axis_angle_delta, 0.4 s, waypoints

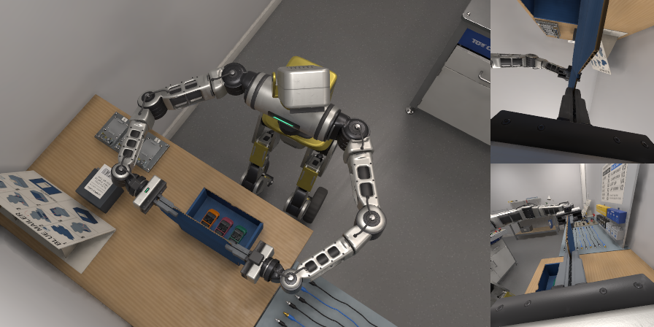R 544 -147 267, 6 99 -14, 99 -5 9, 2. L 553 55 267, -3 -99 -14, 99 -4 9, 2. Base. Camera 763 269 1615, -32 -21 -92, -50 87 -3

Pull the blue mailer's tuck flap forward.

right position: -1.6 0.1 -1.0; rotation: -0.05 -1.00 0.00 31.5; gripper: 0.0
left position: -1.6 0.1 -1.1; rotation: -0.05 -1.00 -0.01 31.6; gripper: 0.0
base: 0.0 0.0 0.0
